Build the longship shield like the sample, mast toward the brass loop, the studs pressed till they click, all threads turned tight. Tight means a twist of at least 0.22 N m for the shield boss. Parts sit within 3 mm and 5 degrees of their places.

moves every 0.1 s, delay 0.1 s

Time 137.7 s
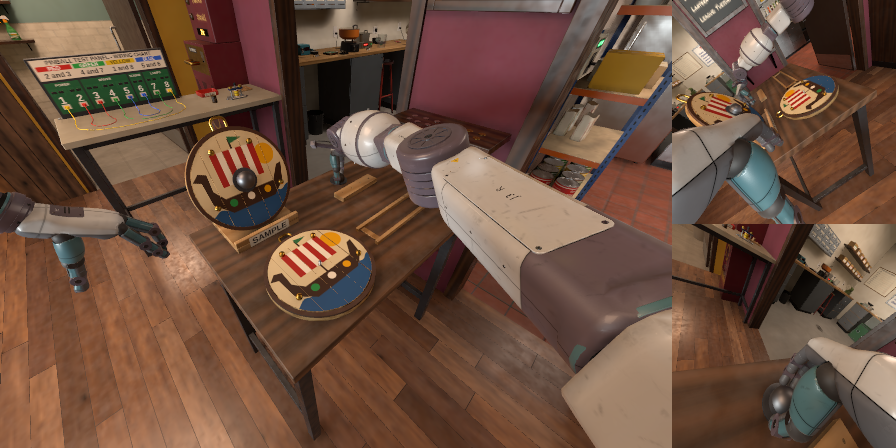C541 R503633477500600500503500600051t522522653i529590654m506596654e546552348 L393600331500600500423500436119t521514652i530370654m506370654e347505215 E477541

Ri500496500
Rt500505500i500499500m500498500
Rt501511499i500496499m500497499
Rt501510499i500497499
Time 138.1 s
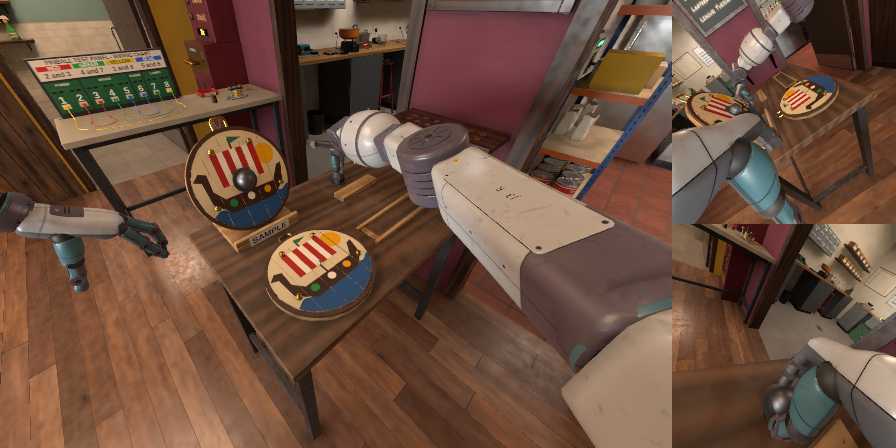C541 R502633477500600500503500600048t521523653i529588654m506594654e546552348 L393600331500600500423500436119t521514652i530370654m506370654e347505215 E477541

R500500500t501510498i500494499m500496499
R500498500t500510499i500493499
R500496500i500492499m500497500
R500492500t501511498i500490498m500498500
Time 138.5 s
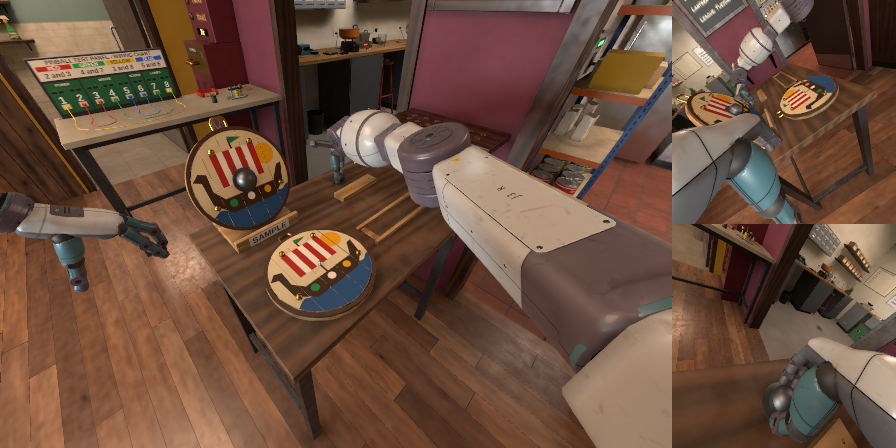C541 R503632477500600500503500600044t521526653i530589655m506591654e546552348 L393600331500600500423500436119t521514652i530370654m506370654e347505215 E477541

R500487500t501512498i500488498m500496500
R500477500500499500500t502514498i500488498
R500471497499497500500t502515497i499487497m500496499e515477502
R499472487499487500500
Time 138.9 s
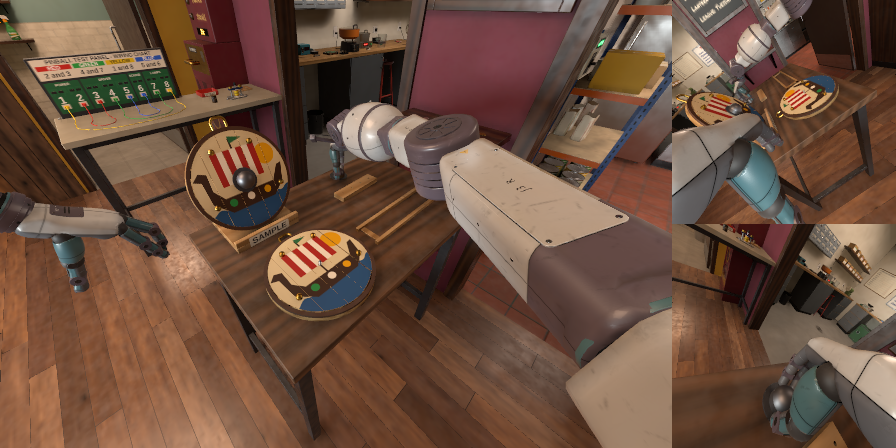C541 R502626477500600500502500600043t521526653i530588655m506590654e548549348 L393600331500600500423500436119t521514652i530370654m506370654e348505215 E477541

R498479475500475500500t502517497i499486497m500496499
R499488466500466500500t502518496
R498494462499461501500t502519496i500485497e558498494
R497499459499459501500t502520496m500496499e549507493
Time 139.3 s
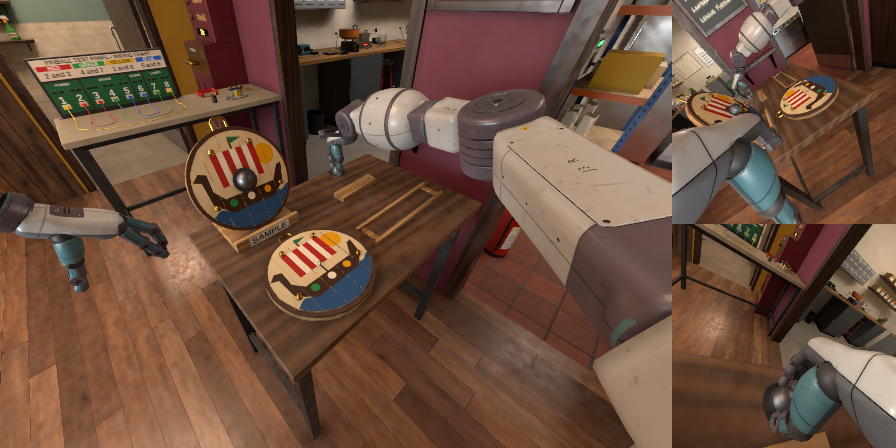C541 R501619465502600501459500591042t521526653i530588655m506589654e573539348 L393600331500600501423500436119t521514652i530370654m506370654e347505215 E477541

R495500459499458501500t502521496i500484496m500495499e538515493
R495500459499458501500e529521493
R496501459498458501500e517522496
R497501459498458501500e509519497
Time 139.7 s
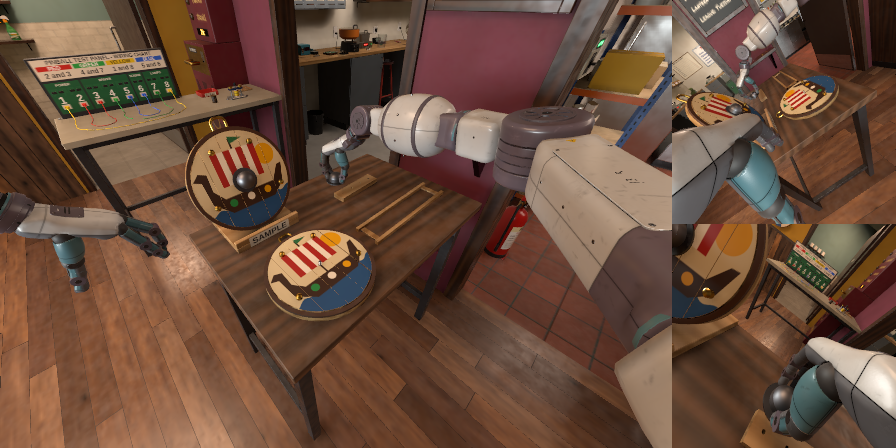C541 R500619448501600501415500553042t521526653i531587655m505589654e587545345 L393600331500600500423500436119t521514652i530370654m506370654e347505215 E477541

R496500459498457501500e500516499
R495500459498457500500e494513499
R495501459498458500500e489512501
R495501459498458500500e485507503
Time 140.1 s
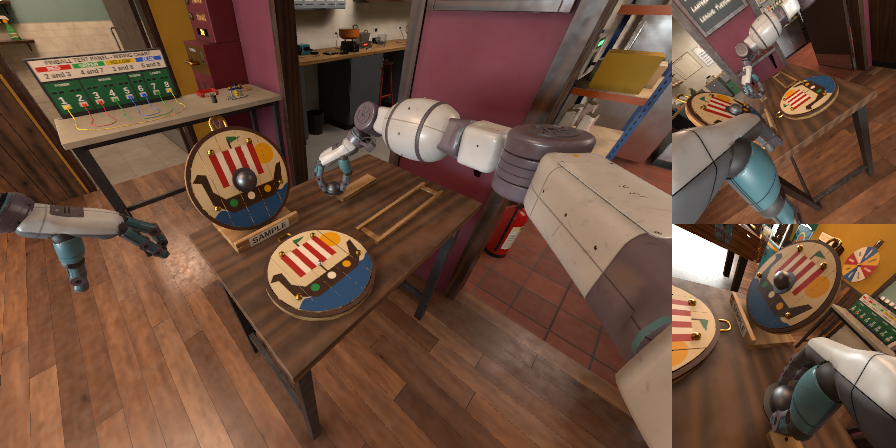C541 R498619433500600501400500503042t521526653i531587655m505589654e588549344 L393600331500600500423500436119t521514652i530370654m506370654e347505215 E477541

R495500459498458500500e482505504
R495500459498458500500e481503504
R496501459498458499500e480501504
R495501459498458499500t503521495m501495498e479501504
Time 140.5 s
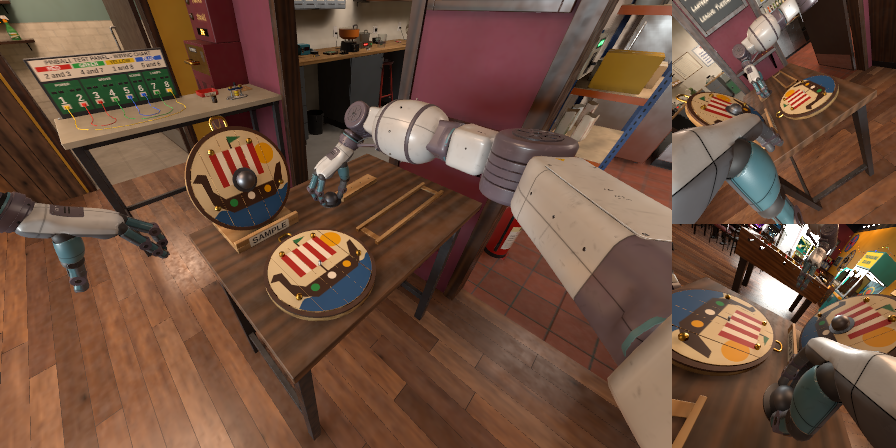C541 R497618414499600501420500441042t521526653i531587655m505589654e581552346 L393600331500600500423500436119t521514652i530370654m506370654e347505215 E477541

R495500459499458499500e482499504
R495500458499458499500e484498504
R495500459499458499500e485498503
R495500459498458499500e486497502
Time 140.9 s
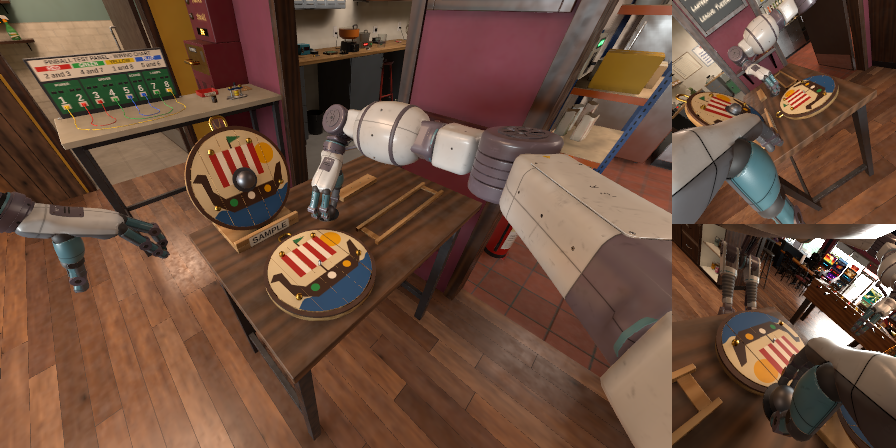C541 R495618400499600501460501408041t521526653i531587655m506589654e578551346 L393600331500600500423500436119t521514652i530370654m506370654e347505215 E477541

R495500459498458499500e487497502
R495500459499457498500e489495502
R495500459500458499500e491483503
R495500458499458499500e488471504
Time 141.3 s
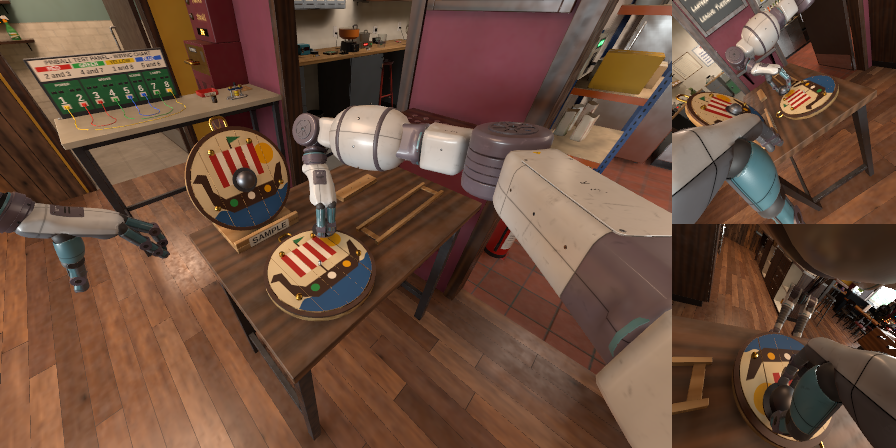C541 R494619381499600501526501403042t521526653i531587655m506589654e573547347 L393600331500600500423500436119t521514652i530370654m506370654e347505215 E477541

R495498459499458499500e488467503
R495500459499459499500t504521496i498484496e487467502
R495502461499460499500e488471501
R496503469500468499500e486476501
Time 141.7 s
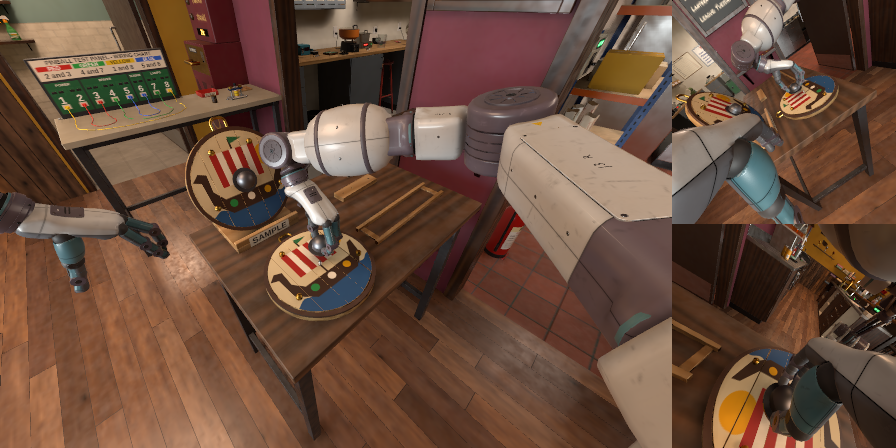C541 R492619365500600500575500433042t522526653i530587655m506589653e569534348 L393600331500600500423500436119t521514652i530370654m506370654e348505215 E477541

R497507478499478499500e490484500
R499506489499488499500
R500503496
hold
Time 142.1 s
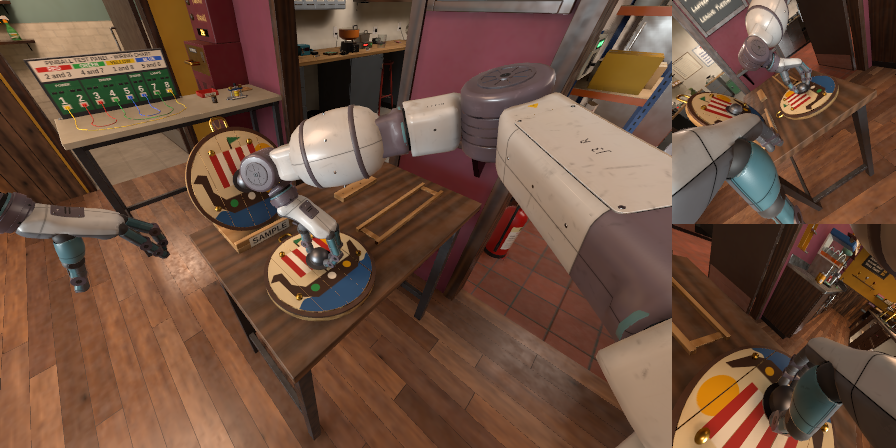C541 R492622359501600500587499451042t523526653i530587655m506589653e566531349 L393600331500600500423500436119t521514652i530370654m506370654e347505215 E477541

hold
R500501501
R500503502499500500500
R500505502
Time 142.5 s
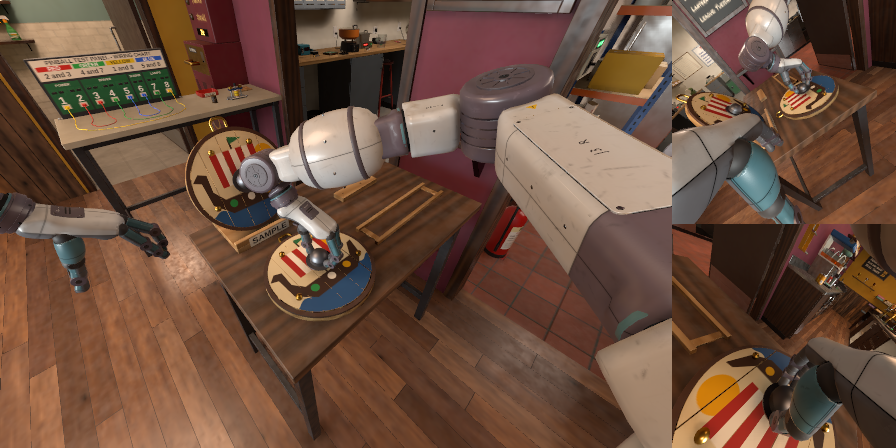C541 R491622359501600500587499451042t523526653i530587655m506589653e566531349 L393600331500600500423500436119t521514652i530370654m506370654e347505215 E477541

R500507501
R500508500
R500508500
R500505500t501521495
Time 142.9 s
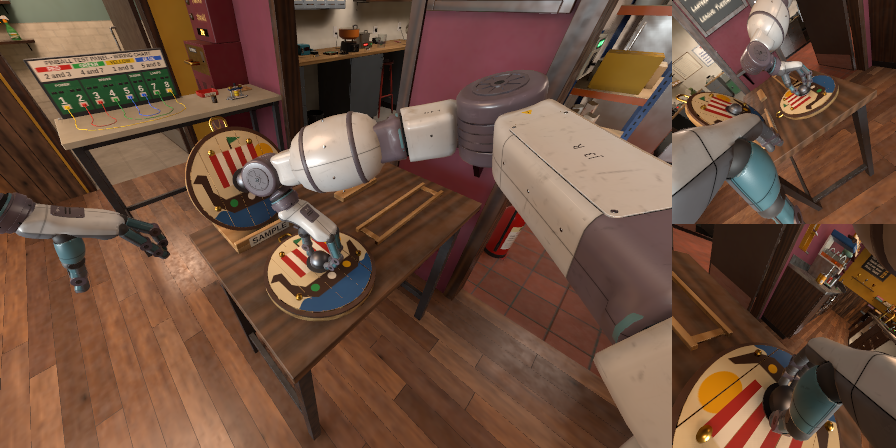C541 R492625359501600499587499451041t523526653i530587655m506589653e566533349 L393600331500600500423500436119t521514652i530370654m506370654e347505215 E477541

hold
hold
R500501499500512500500t501518496i499487497m501496499e503501500 L513505500
R500501499500525500500t500515497i499489498m501497500 L527510499
R501501499500540501500t500513498i499490498m501498500e517509499 L539513499500501500500
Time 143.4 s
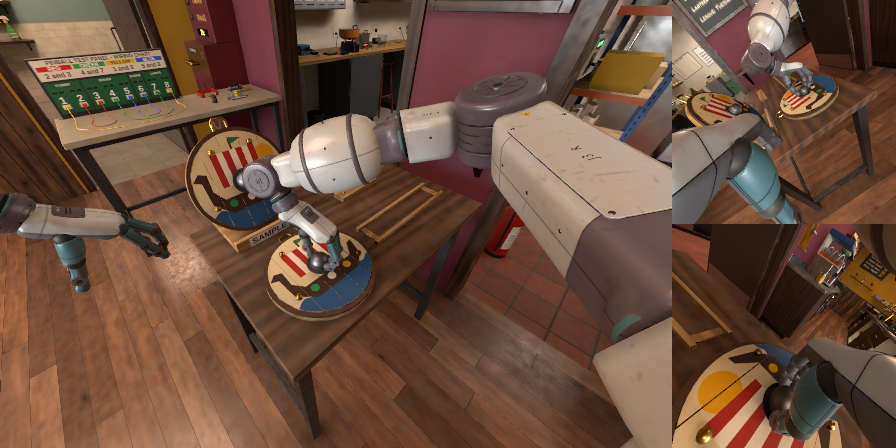C541 R492625359501600499581498442041t523526653i530587655m506589653e567534349 L396601331500600500423501436119t521514652i530370654m506370654e348504217 E477541

R501501499500551501500t500512498i499491498e528510497 L543513500
R500502498500557501500t500511498e537509495 L545515499
R500502498500559501500 L545516498
R500502498500559501500t500510498i499492498m500498499e552506489 L544515498500501500500
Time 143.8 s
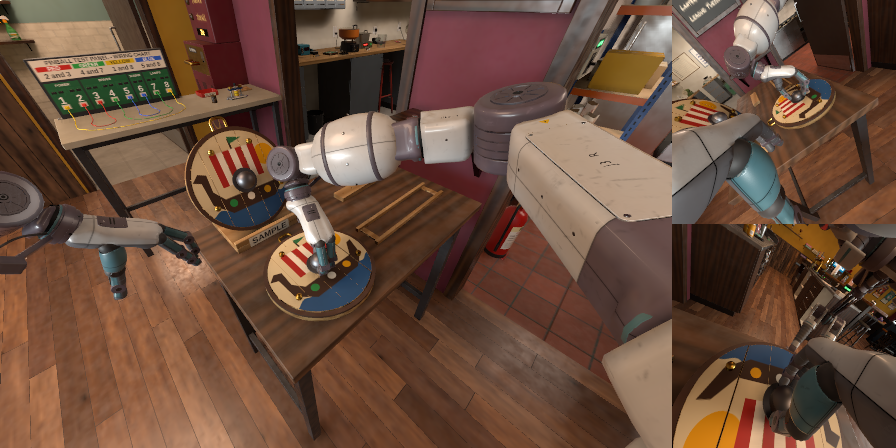C541 R492625358501600499524499403042t523526653i530587655m506590654e580537347 L413607331500600500423500436119t521514652i530370654m506370654e352500226 E477541

R499502498500559501500e554502486 L544515498
R499502499501559502500m500499500e557498482 L544515499e514495528
R499502500501558502500t499511498i500493499 L544516498e510506526
R499502500501554502500 L541515499e509508524
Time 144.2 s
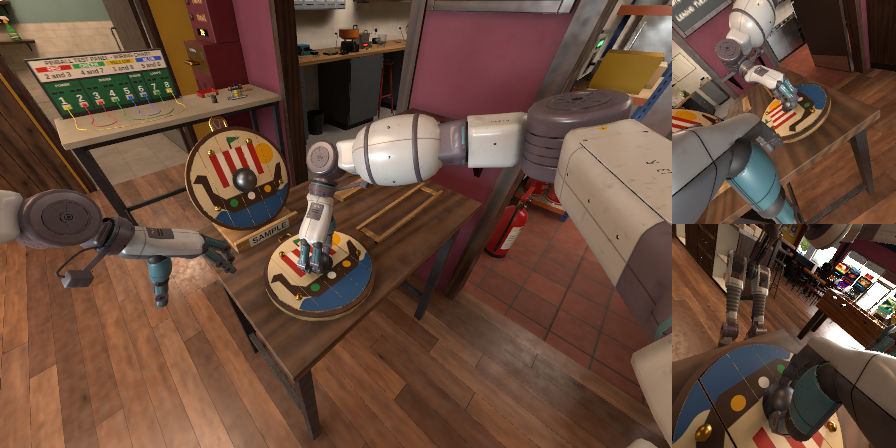C541 R491625357501600499444500417043t522525653i529587654m506590654e601536341 L432613330500600500423500437119t521514652i530370654m506370654e358498238 E477541

R498502501501550502500t500510499 L537513499501501499500e510506523
R499502501501543502500 L531512500e510504521
R499502501501535501500 L524510500e510502518
R499502501501529501500 L519509500e509501515
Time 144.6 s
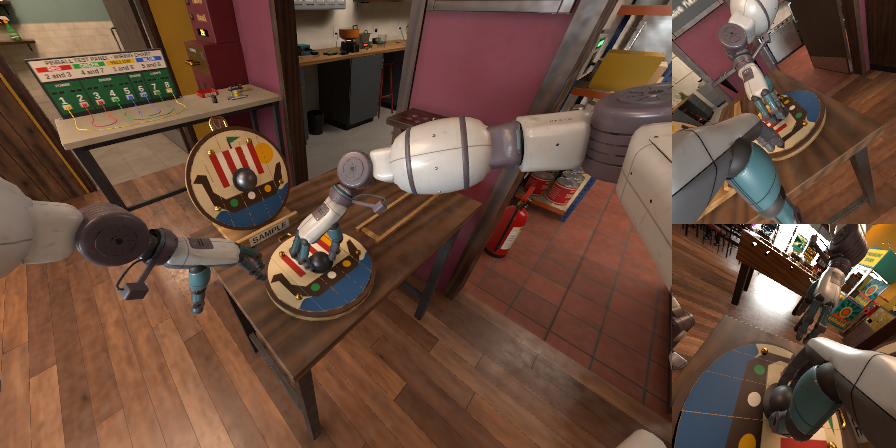C541 R491626357500600499405500470043t522526654i530587654m506590654e614531335 L446619330500600501422500437119t521514652i530370654m506370654e363499248 E477541

R499502502501526501500 L517508500e508500513
R499502502501525500500 L516508500500501500500e509501514
R500502502501525500500e502485497 L512508500e506504511
R500502501501524500500e506500496 L506509501e501507506
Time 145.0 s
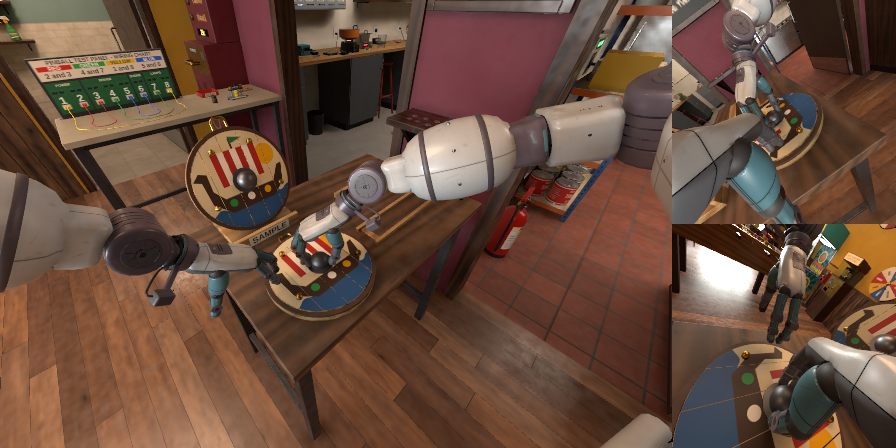C541 R491625357500600499400500507043t522525654i530587654m506590654e616523333 L454622329500600501422500438119t521514652i530370654m506370654e366499253 E477541

R500502501500523500500e510515496 L502508501e499508503
R500503501500523500500e511524495 L502507501e499507502
R500503502501524500500 L502507500e499507502
R500503502501528499500 L502508500e498509502
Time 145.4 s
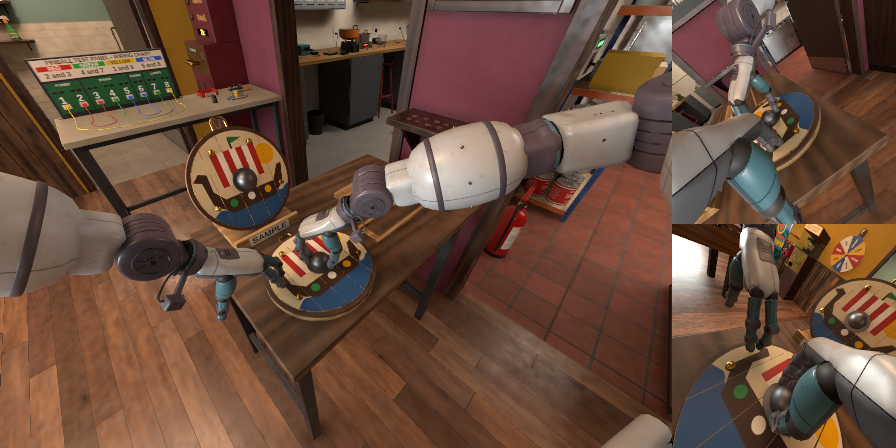C541 R490626357499600499408500539043t522526654i530587654m506590654e620530331 L455625329500600501422501438119t521514652i530370654m506370654e366502254 E477541

R500502502500532499500 L501508500e497510501
R500502502500535500500 L499507501e497509500
R501502503501539500500 L499507501e496510499
R501502503501545499500 L500509500e496512500
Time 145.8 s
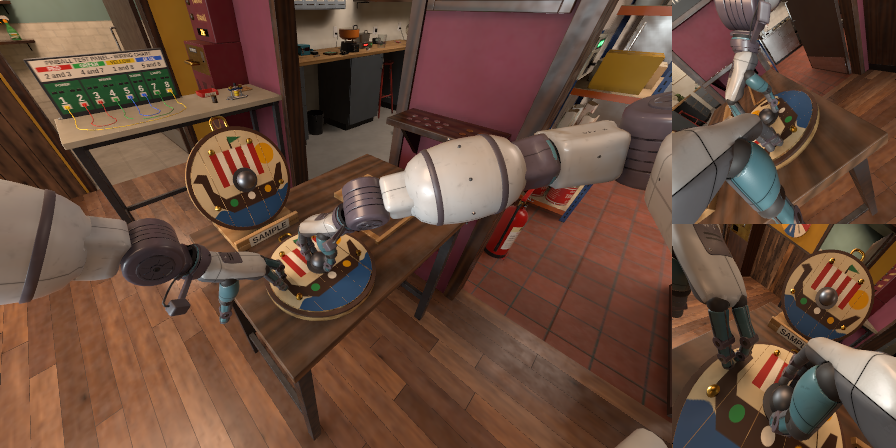C541 R490625357499600499430500571043t522526654i530587655m506590654e619534332 L455627329500600501421501438119t521514652i530370654m506370654e365505254 E477541

R500502503501550499500 L499510500e497511501
R500502503500555498500 Le500507503
R501502503500557498500
R502502503500558498500e441520520 L500508500m499500502
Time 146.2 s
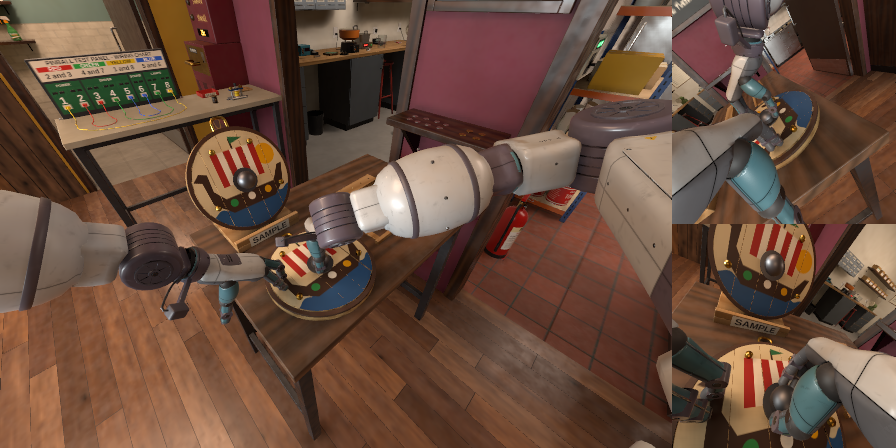C541 R490626359498600500502501600043t522526654i530588655m506590654e599542342 L455628330502600503421504438119t521514652i530370654m507370653e362509253 E477541

R503502502500558498500e443518516
R503503502499559498500e442496515
R503503501498555498500e446472513 Lm498500502
R502502501498545498500e456464508
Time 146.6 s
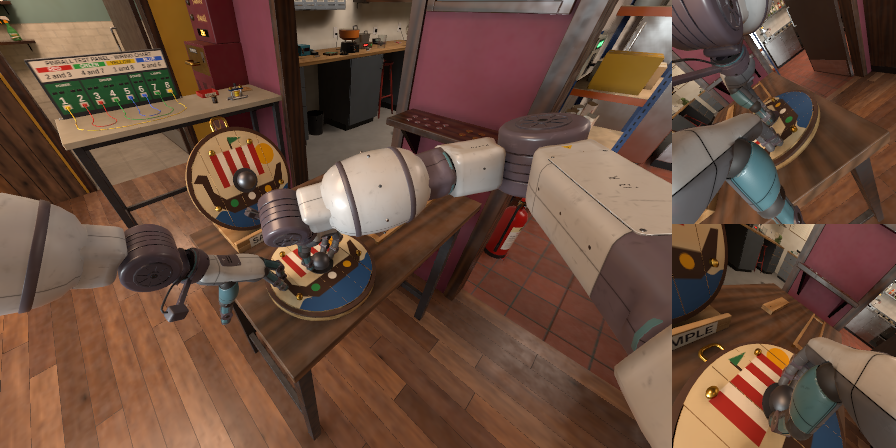C541 R491626359499600500575501566043t523525654i530587654m506590654e578540348 L455628330503600504421505438119t521514652i530370654m506370654e362510252 E477541

R502502500499531498500e469471504 Lm498499502
R502502500499516499500t498510498m500498499
Lm498499501
hold
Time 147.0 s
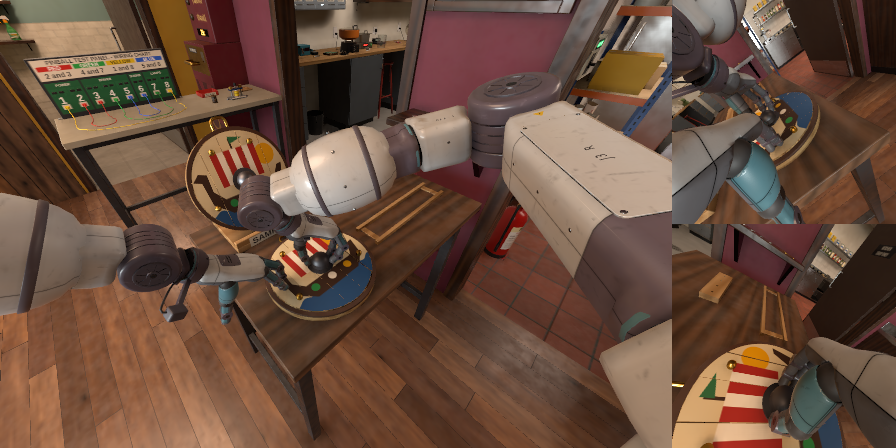C541 R491625359500600501594500533043t523525654i530587655m506589654e570533349 L455627329503600504421505438119t521514652i530370654m506370655e362510252 E477541

hold
R500502500499498500500t499506499i499496499m500499500e498493500
R500502500499497500500t500501500i500499500m501500500e496488500 Lm498498500
R500502500499496500500t500499500i500501500m500501500e496485499
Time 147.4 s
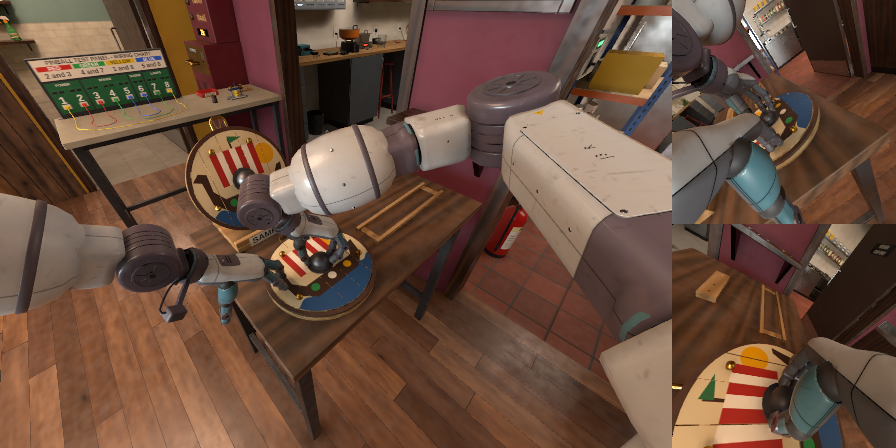C541 R491625359500600500594499534043t523525654i530587654m506589654e569532349 L455627329503600504421505438119t521514652i530370654m506370655e362509252 E477541

R500502500499495500500m500501500e498486499
R500502500499488500500t499500500i500502500m500502500
R500502500499477500500t500499500m500502500 Lm499499501
R498500501499462500500t500496500i500505500m500504500
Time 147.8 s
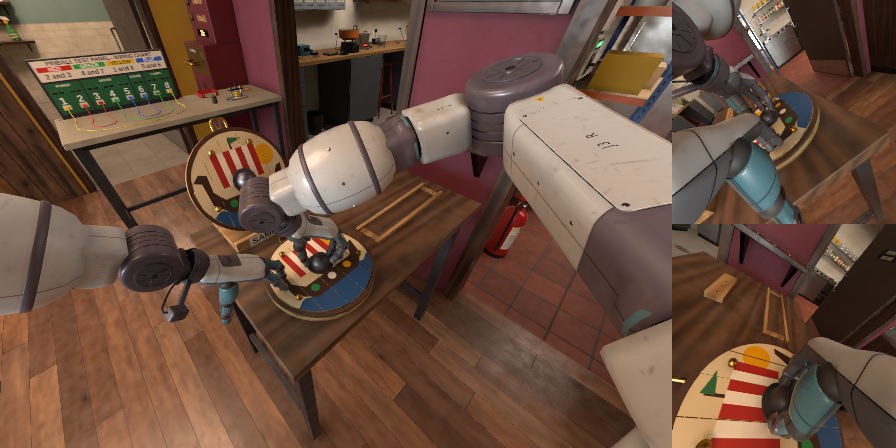C541 R491626359501600500589499546047t523523654i530589654m507591654e569527348 L455628330503600504421505438119t521514652i530370654m505369654e362510252 E477541

R498500501499449500500t499494499i500510500m500507500
R499499500500443501500t499496500i500510500m499505501 Lm500499502
R500499499500441501500t499499500i500505500e553486488
R500499499500441501500e557488484
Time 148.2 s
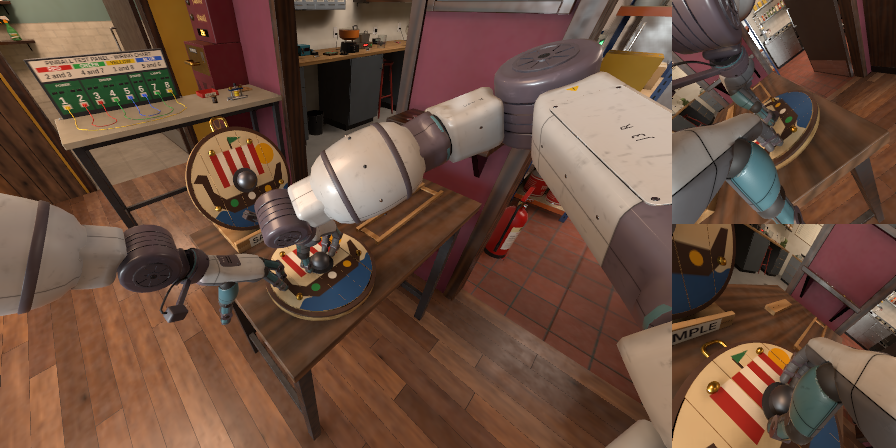C541 R491626359502600500538500592060t523518653i530598654m506597654e585522345 L455628330503600504421505438119t521514652i530370654m505369654e362510252 E477541

R500500499500441501500t499501500i500498500e559491480 Lm500499501
R499499500500442502500e559491477 Le509495511
R501500499499443502500
R501500499499448502500e539487480
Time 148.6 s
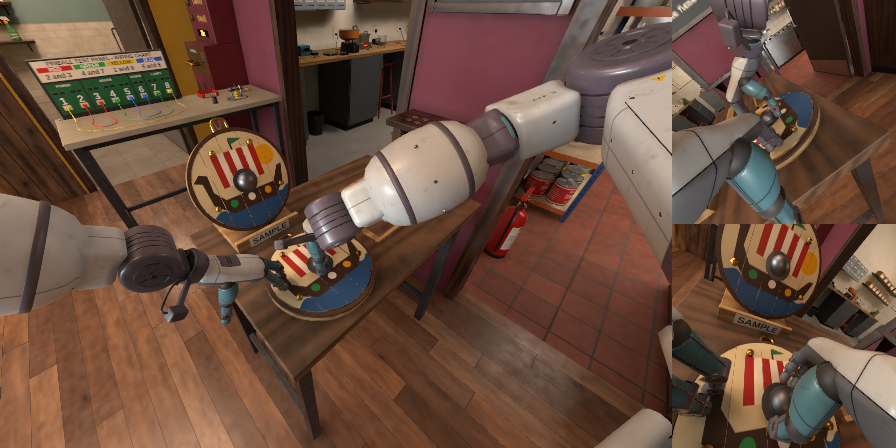C541 R490626358502600501458500591058t522519654i530597654m506597655e606518337 L455627330503600504422505438119t521514652i530370654m506370655e362509252 E477541

R500498501499453502500
R499499500499459502500e499466492 Lm500499500
R499499502499470502500 Le505500508
R500498502499480501500e485472499
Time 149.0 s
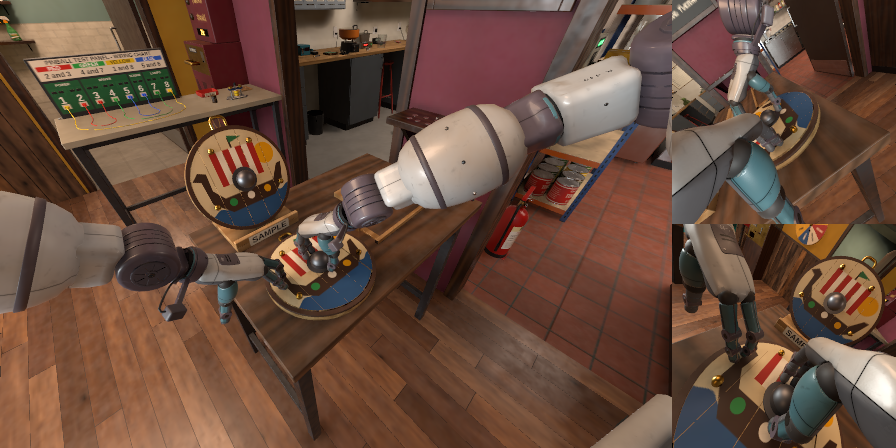C541 R490625357501600501413500549058t522519654i530597654m506597655e607505334 L455627330503600504422505438119t521514652i530370654m506369654e362509252 E477541

R501500501499485500500e490486500
R501500502499485500500e496494500 Lm499500501
R501501502500485501500e499498500
R500501502500486501500e501506501 Lm499501501
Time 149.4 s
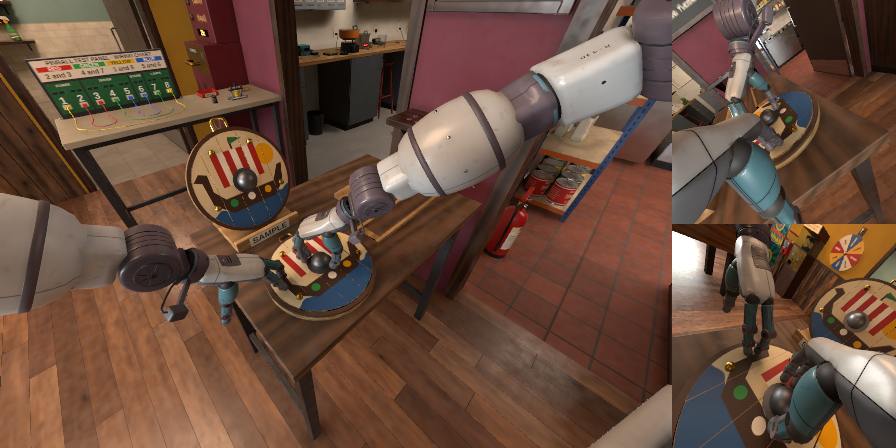C541 R491625357500600500404500527058t522519654i530597654m506597655e605502334 L455628330503600504422505438119t521514652i530370654m506369654e362510252 E477541

R499501501500486500500
R500501501500484500500e522537500 Lm500501502
R501501501499480500500
R503501502499477500500
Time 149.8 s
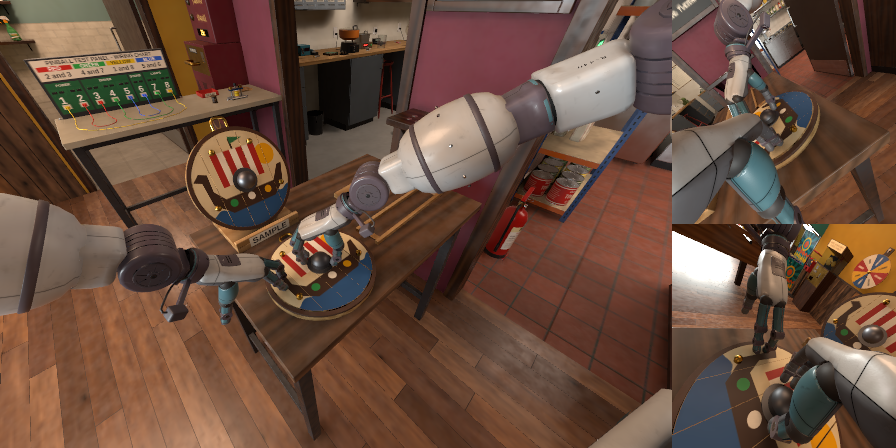C541 R491625357500600500400500506058t522519654i530597654m506597655e611514334 L455627330503600504422505438119t521514652i530370654m506369654e362510252 E477541

R501500501499475500500
R500501501500474500500
R500502501500468500500e490523508
R501502501500459500500
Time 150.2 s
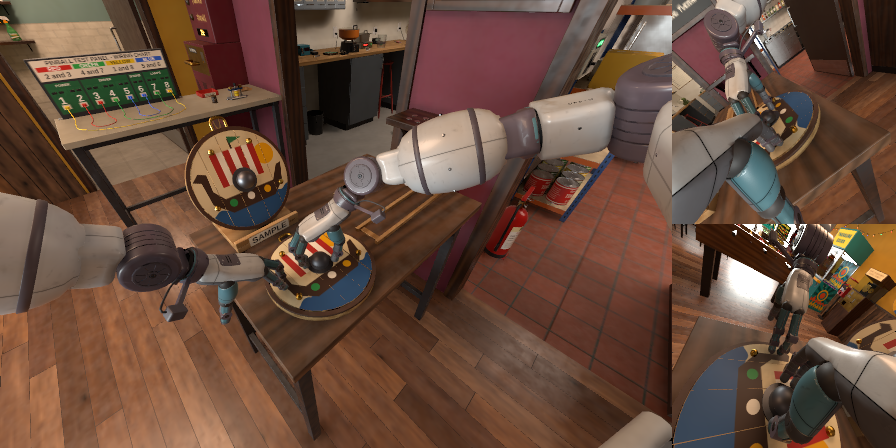C541 R491625357500600500405500470058t522519654i530597654m506597655e612527336 L455627330503600504422505438119t521514652i530370654m506369655e362509252 E477541

R500502502499452500500e466516517
R500503502499447499500
R499501502500443498500e445507521
R499501502501442498500e442502519
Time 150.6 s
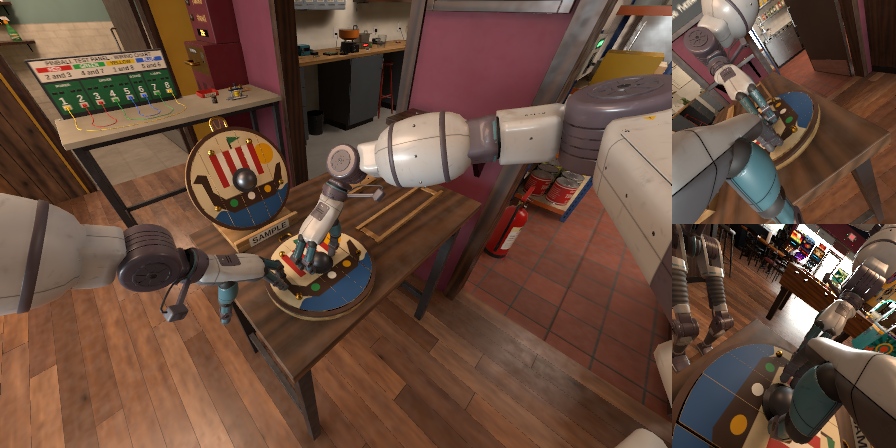C541 R492625357498600499446498416058t522519654i530597654m506597655e596534343 L455628330503600504422505438119t521514652i530370654m506370655e362510252 E477541

R499501504501442498500e441496516
R500501504501442498500e446494512 Lm499501501
R500502503501442498500e449491509
R499502503501442498500e453485506
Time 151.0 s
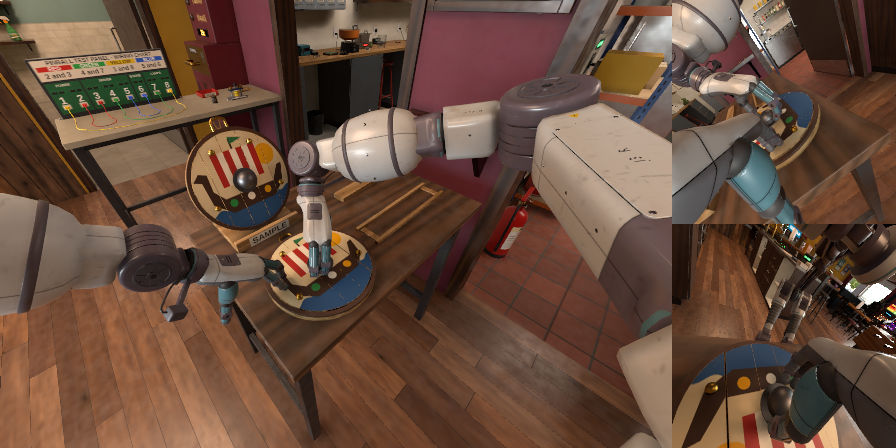C541 R492625358498600499526499403058t522519654i530597654m506597655e575532348 L455628330503600504422505438119t521514652i530370654m506369655e362510252 E477541

R498502503502445498500e462482503
R499501503502455498500
R499501503502468498500
R500502503501484499500
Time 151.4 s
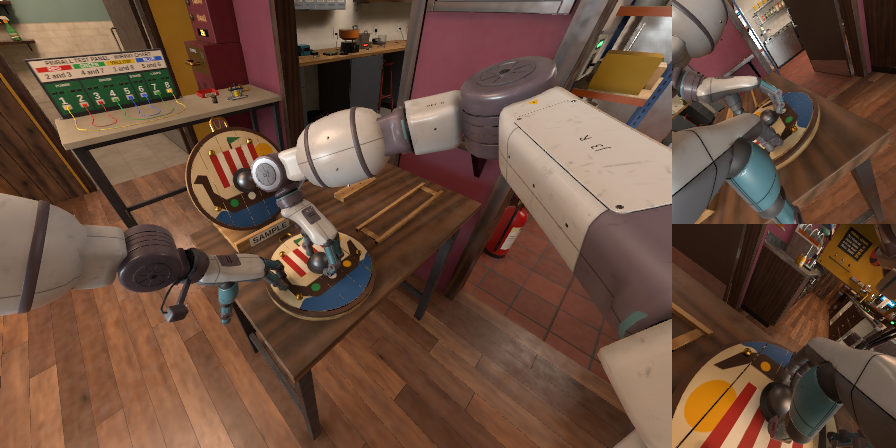C541 R492626359499600498579500438058t522519654i530597654m506597655e566529349 L455628330503600504422505438119t521514652i530370654m506369654e362510252 E477541

R500501503501495499500
hold
hold
hold
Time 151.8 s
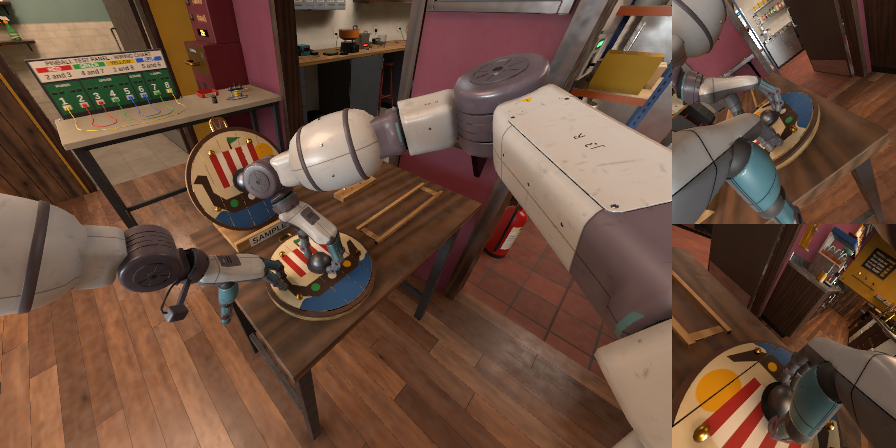C541 R491626359500600499587499450058t522519654i530597654m506597655e564528349 L455628330503600504422505438119t521514652i530370654m506369654e362510252 E477541

hold
R500502502 Lm500502501
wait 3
R500501501t500503500i500497500m500497500
R500501501500501500500t500505500i500495500m500494500
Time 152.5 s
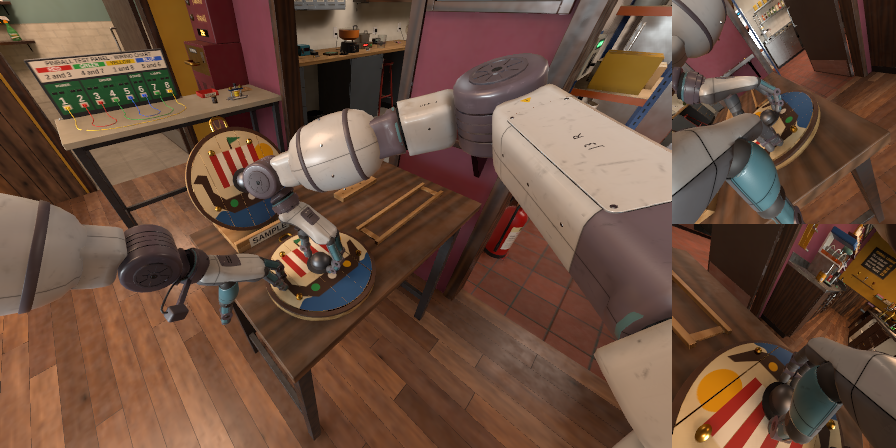C541 R491626359500600499587499450057t522519654i530597654m506597655e563528349 L455628330503600504422505438119t521514652i530370654m506370654e362510252 E477541

R500501501500502500500e499498500
R500501501500504500500t500505500i500495500m500499500e500498500
R499501501500512500500t500505500i500495500m500500499e503501500
R500502501500523500500t499500500i500495500
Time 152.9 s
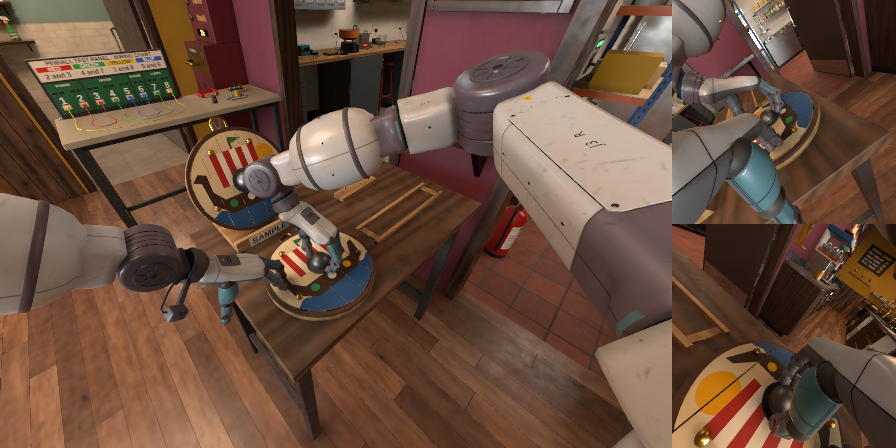C541 R492626359500600499584499446049t522523654i530591655m506595655e563527349 L455628330503600504422505438119t521514652i530370654m506370654e362510252 E477541

R501502501500538501500t500501499i500499500m500497499e519507499
R501502500500550501500t500504499i499497499m500496499 Lm500502502
R501501500500557501500t501509499i499495499m500495500e537508496
R500502500499558501500t501509499i499494499m500495499
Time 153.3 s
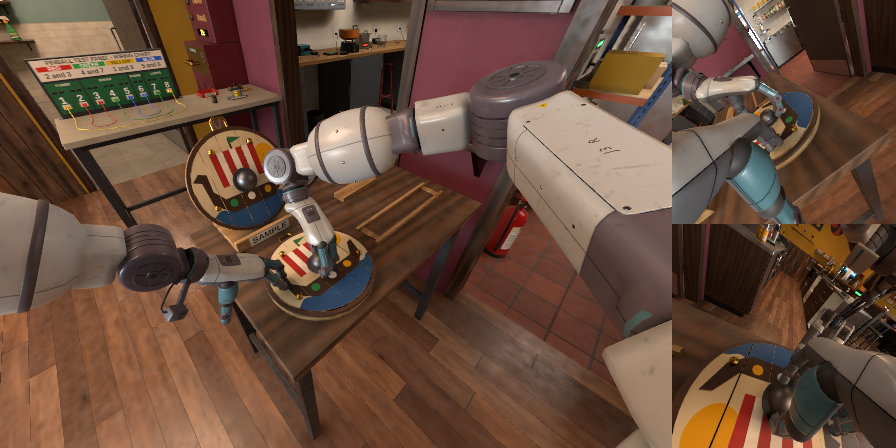C541 R492626358501600500532500405048t521524653i530591654m505595655e574531348 L455628330503600504422505438119t521514652i530370654m506369654e362510252 E477541

R500501500499558501500e551505490
R500501500499558501500e554501487
R500501500500559501500e557496483
R500501500500558502500e557494480
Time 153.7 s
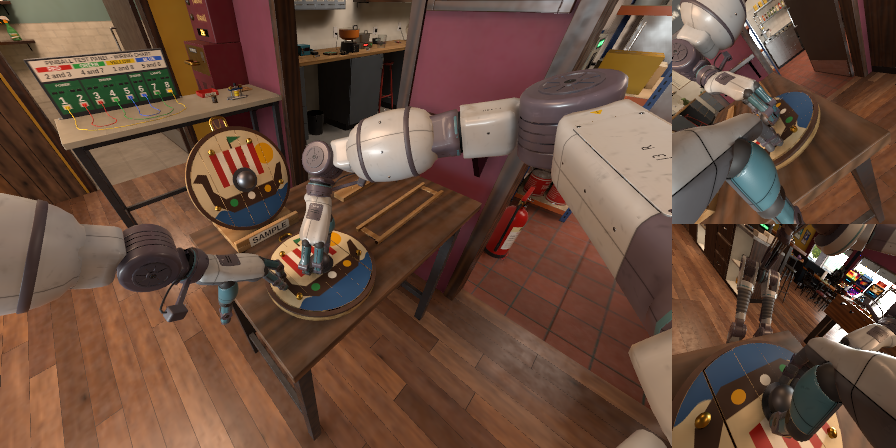C541 R491626358502600500451500413048t522525653i530591655m505595655e594531343 L455627330503600504422505438119t521514652i530370654m506369655e362510252 E477541

R500501500500554502500
R500501501500551502500e541485481
R499501501500544502500 Lm500502501
R499501501501534502500e516476489 Le506497508
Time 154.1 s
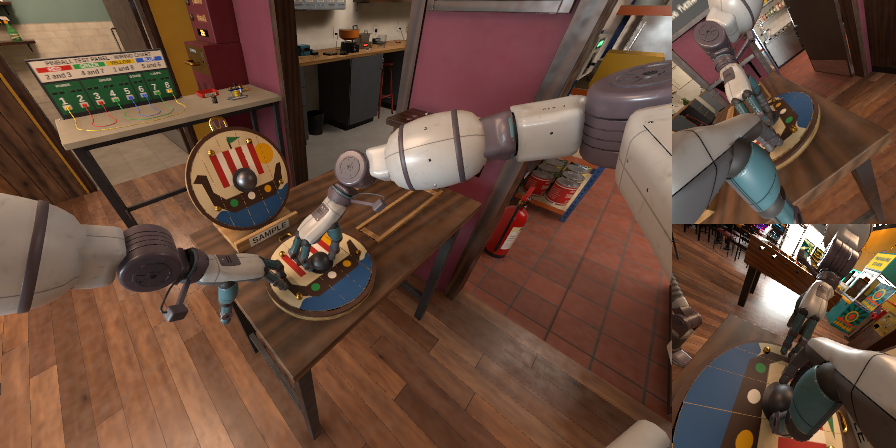C541 R491626358500600499406500467048t522525653i530591655m505595655e610525336 L455627330503600504422505438119t521514652i530370654m506369655e362510252 E477541

R499501501501527501500
R499501501501526500500
R499501501501525500500e483454498
R499501501500520500500
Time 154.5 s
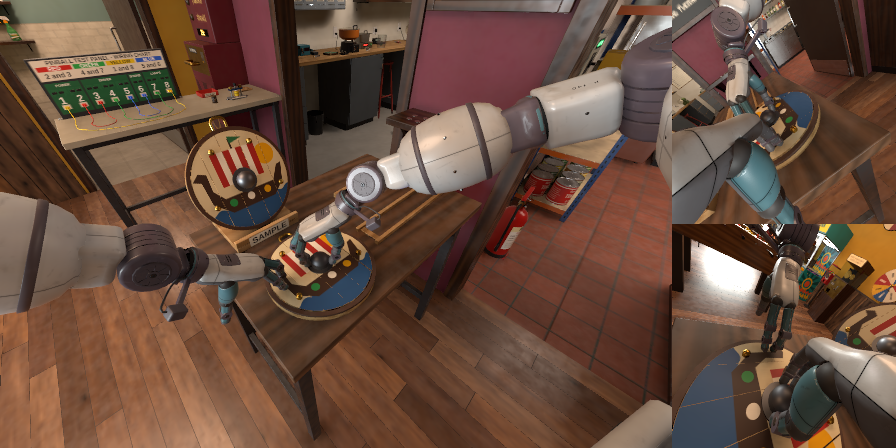C541 R491626358500600500400500504047t522525653i530591655m505594655e609511334 L455627330503600504422505438119t521514652i530370654m506370654e362509252 E477541

R499501501500515500500e482467499
R500501500500513500500e492487499
R500501500500514500500
R499501500499514500500e513516499
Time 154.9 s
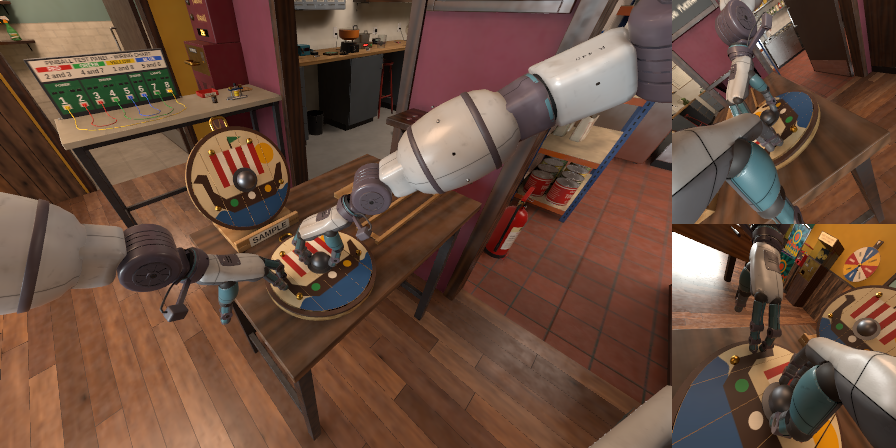C541 R491626358500600500403500523048t521525653i530590655m505594655e605503334 L455628330503600504422505438119t521514652i530370654m506369654e362509252 E477541

R499501501500514500500
R500501501500514500500e523537498
R500501501500514500500e519535498
R500502501500519500500
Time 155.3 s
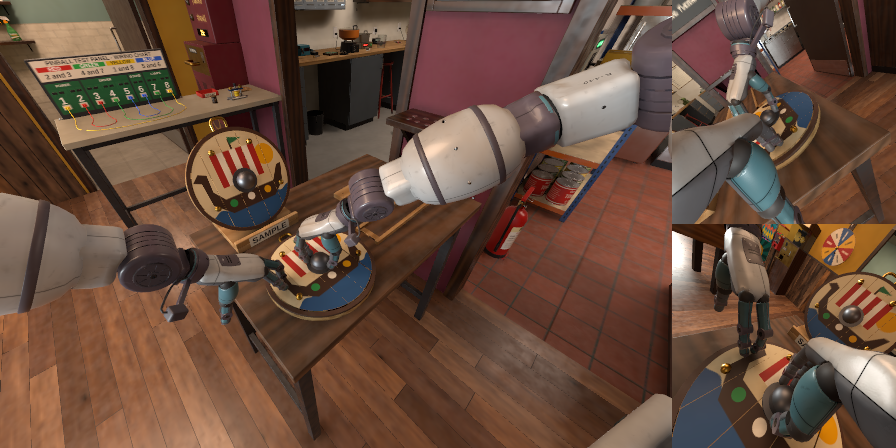C541 R490627358500600500410500543048t521524653i530590655m505594655e613516333 L455628330503600504422505438119t521514652i530370654m506370654e362510253 E477541

R500502501500528500500
R499501502500535500500
R499501502500540500500e488521509
R499501502501546499500e472513516
